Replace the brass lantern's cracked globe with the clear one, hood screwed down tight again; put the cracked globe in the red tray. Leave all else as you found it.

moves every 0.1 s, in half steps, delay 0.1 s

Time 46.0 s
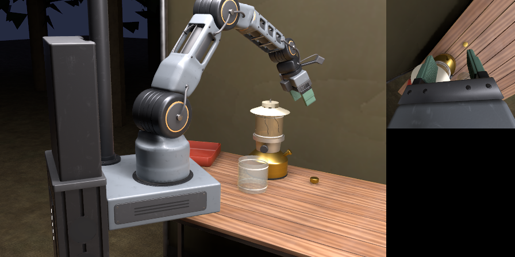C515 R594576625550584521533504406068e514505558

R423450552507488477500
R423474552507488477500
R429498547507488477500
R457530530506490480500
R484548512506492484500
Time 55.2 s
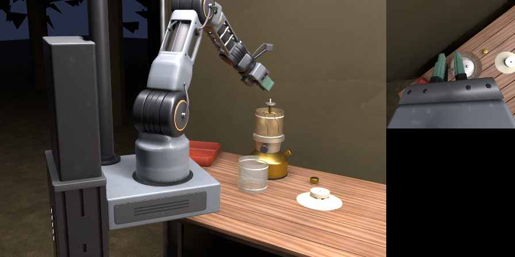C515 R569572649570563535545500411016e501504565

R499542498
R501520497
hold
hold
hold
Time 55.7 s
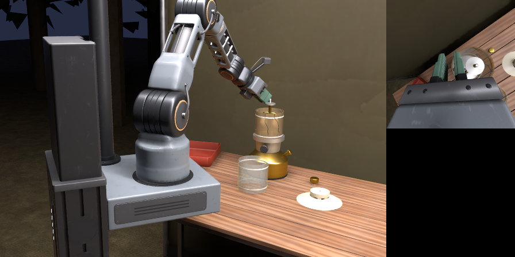C515 R568582651569562537547500412016e502507569

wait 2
R499510498
R497522499
R497534499
R499536498
R499534498
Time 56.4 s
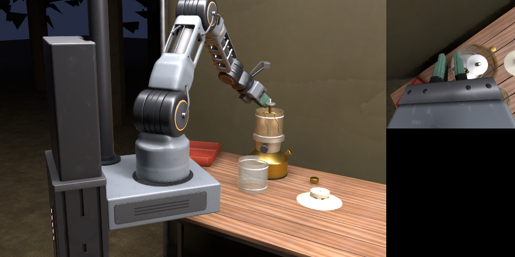C515 R568588651569562537547500412016e503509571

R500526500500500500495
R500516500
R500508500
hold
hold
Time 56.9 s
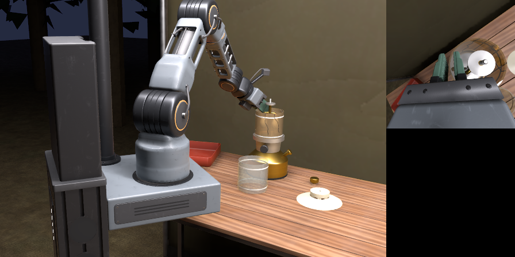C515 R568592651569562537547500412011e504510572

R500500500500500500497
hold
R500500500500500500497
hold
hold
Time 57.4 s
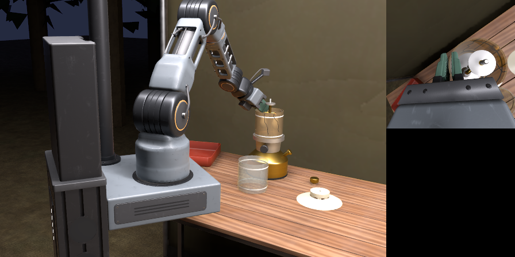C515 R568592651569562537547501412008e504510572

hold
R502486499
R502468499
R502444499
R500428500
R500408500
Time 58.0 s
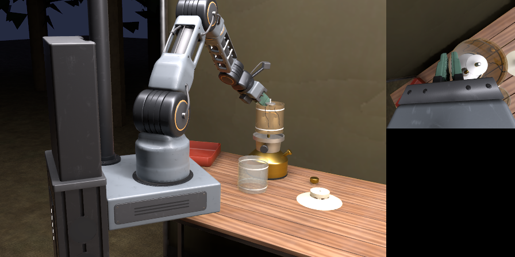C515 R568584651569562537547500412008e503508570

R500394500
R501386502
R499388503499498498500
R489390510499492498500
R475402517500488500500
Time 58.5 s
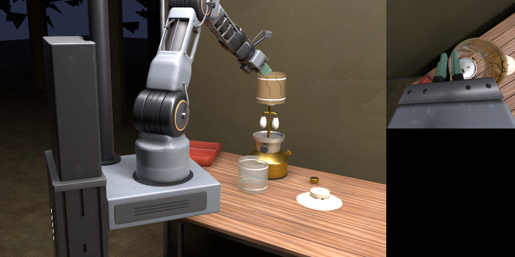C515 R567557651569562538548500412008e498501561

R446442530500486500500
R419490543500486500500
R404522550500486500500
R404538550500486500500
R409548546499484498500
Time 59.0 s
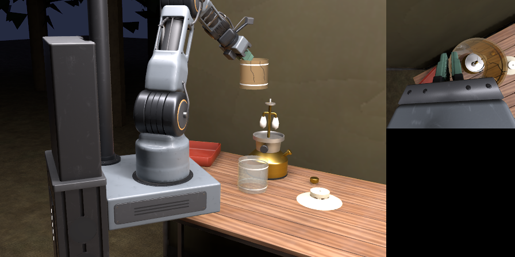C515 R549549660564562546558500419008e493499559

R411556545500484500500
R414562543500486500500
R418566542500486500500
R420570541498484501500
R422572540498484501500
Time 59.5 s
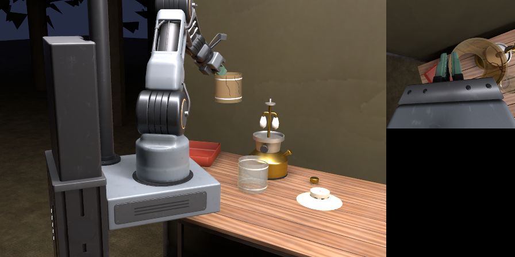C515 R527565672557562554569500427008e487502567

R423574539500486500500
R427576537500486500500
R426578535500486500500
R428578535500486500500
R428578535500486500500
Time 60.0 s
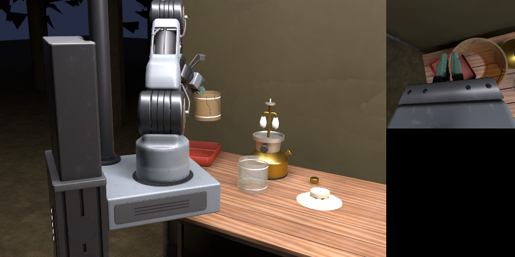C515 R505587683549562561578500438008e480513581

R432580535500486500500
R444586527501486502500
R460588519501486502500
R479574508500490500500
R492552502500494500500
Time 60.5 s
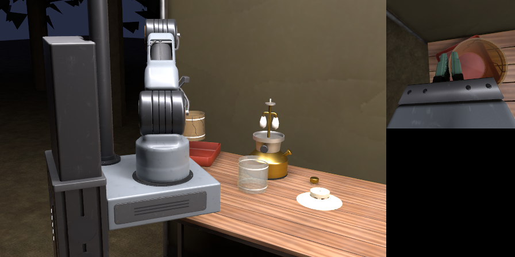C515 R493607690542562566585500447008e476524589

R497526499500496500500
hold
hold
R502498499
hold
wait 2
